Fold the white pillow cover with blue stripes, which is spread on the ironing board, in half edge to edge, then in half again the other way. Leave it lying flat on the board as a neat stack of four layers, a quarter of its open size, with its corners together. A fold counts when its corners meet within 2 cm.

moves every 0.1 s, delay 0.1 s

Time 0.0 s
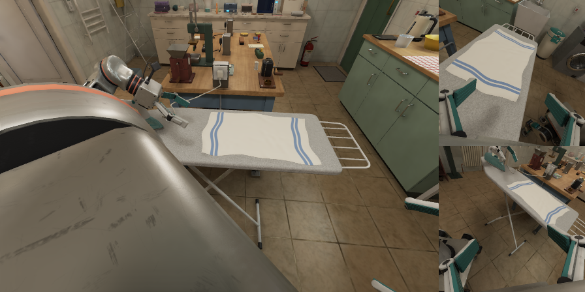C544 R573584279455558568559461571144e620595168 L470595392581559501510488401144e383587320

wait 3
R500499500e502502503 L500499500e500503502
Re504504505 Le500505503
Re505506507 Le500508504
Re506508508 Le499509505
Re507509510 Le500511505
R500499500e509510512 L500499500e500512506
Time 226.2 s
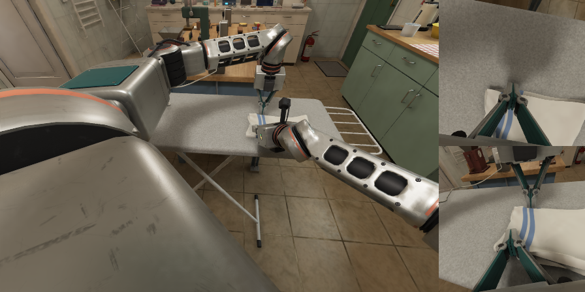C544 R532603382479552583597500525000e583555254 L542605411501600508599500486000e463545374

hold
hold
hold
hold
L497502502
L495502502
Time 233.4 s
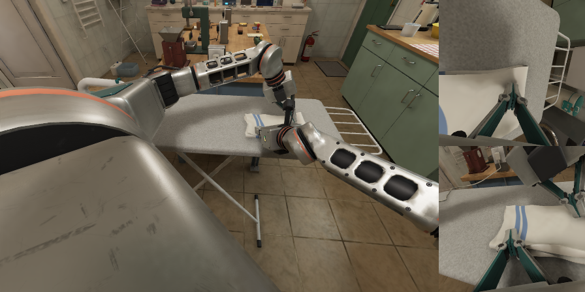C544 R534604380479552583597500525000e586556252 L570604399554584500583447481000e456561372

R495501501
R494500501
R494500501
R495500500
R496500500
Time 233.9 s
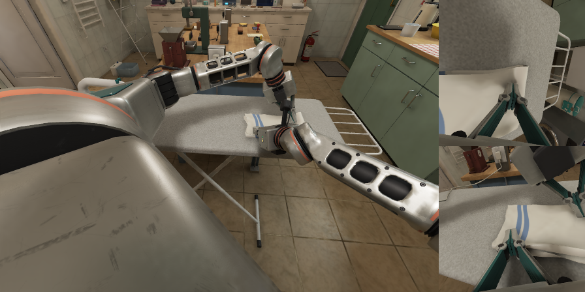C544 R532604380479552583597500525000e585556253 L570604399554584500583447481000e455561372

hold
hold
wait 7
R499501500 L501500500
L502500500
L504500500
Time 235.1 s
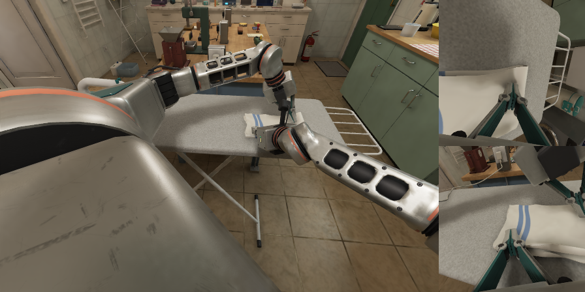C544 R531604380479552583597500525000e585556253 L570604399554584500583447481000e455561372

L505500500
L506500501
L505501501
L504501501
L503501500
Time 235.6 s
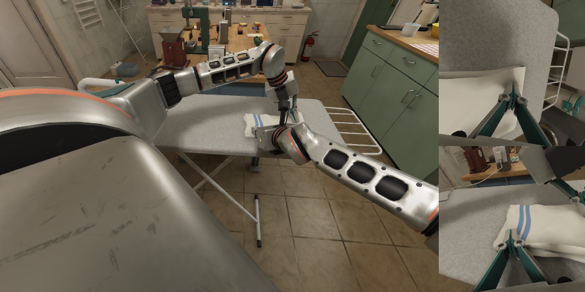C544 R531604380479552583597500525000e585556253 L572604399554584500583447481000e458561372

hold
R500501500
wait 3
L501501500
L502502500
L504502500
L505501500
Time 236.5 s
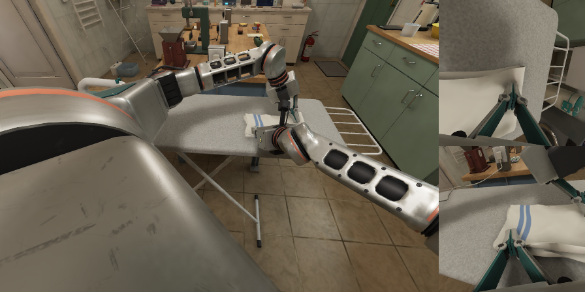C544 R531604380479552583597500525000e585556253 L572604399554584500583447481000e458561372

L506501500
hold
hold
hold
L500494501
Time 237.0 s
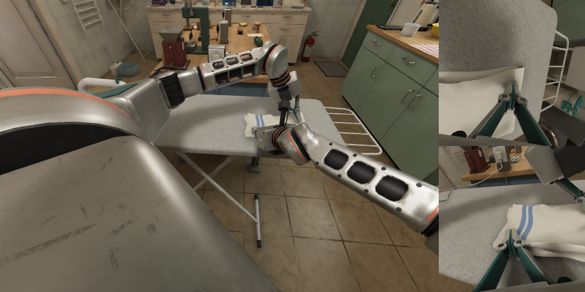C544 R531604380479552583597500525000e585556253 L574604399554584500583447481000e460561372

L499486501
L495475502
L487468504499500498500
L471470508497501496500
L456478512494501494500
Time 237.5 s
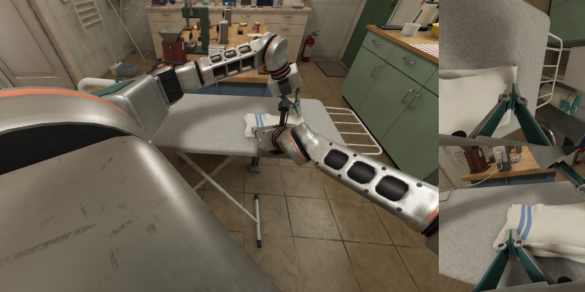C544 R531604380479552583597500525000e585556253 L570595400555583499582446481000e457558373

L444486516493502493500
L439492516492502492500
L437496514492502492500
L436501510493502493500
L436505507493502493500
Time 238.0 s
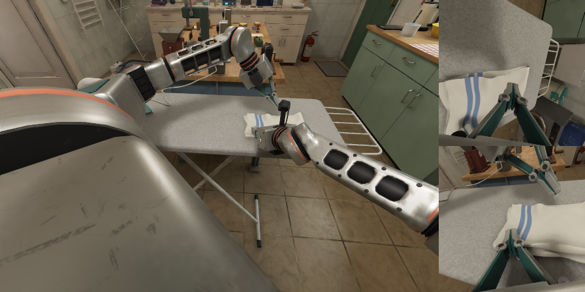C544 R531604380479552583597500525000e585556253 L550592405562578491576437485000e439558372

L437508504494502494500
L443511502495501495500
L451514502496501496500
L465517501
L478518501
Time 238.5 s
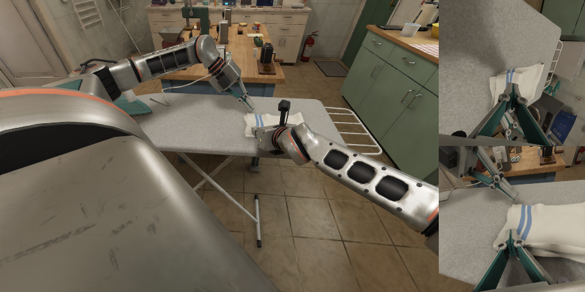C544 R531604380479552583597500525000e585556253 L527595407568572485571430488000e417555366

L489515501
L495509501
hold
hold
hold
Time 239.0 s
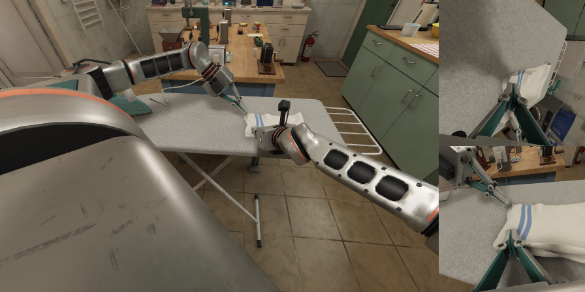C544 R531604380479552583597500525000e585556253 L523600407568571484570430488000e413554364

L500500500
hold
L500502500
L500506500
L500511500
L501512500
L501511500
L501508500
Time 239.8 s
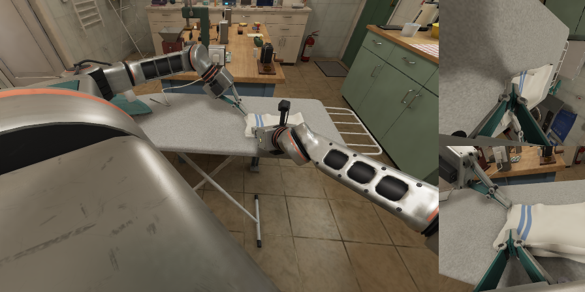C544 R531604380479552583597500525000e585556253 L523602407568571484570430488000e413555364

L501506500
L502504500
L503502500
L505501500
L505500500
